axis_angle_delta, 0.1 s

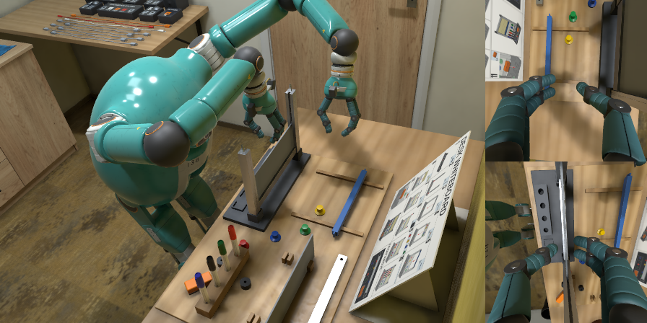R 397 5 231, 5 10 -99, 100 1 5, 24, tips 0 -21 146, 12 20 146, -12 19 147. L 546 135 191, 6 -40 -91, -100 0 -6, 32, tips 0 25 145, 12 -24 146, -12 -24 147. Base. Camera 901 -824 980, -45 61 -65, 86 48 -14

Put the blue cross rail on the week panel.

right position: 0.9 -3.5 4.0; rotation: 0.89 0.44 0.15 10.2; gripper: 2.4; thumb: 0.0 0.0 0.0; index: 0.0 0.0 0.0; middle: 0.0 0.0 0.0
left position: 3.1 -2.4 -3.3; rotation: 0.60 -0.70 0.39 6.4; gripper: 3.2; thumb: 0.0 0.0 0.0; index: 0.0 0.0 0.0; middle: 0.0 0.1 0.0
base: 0.0 0.0 0.0
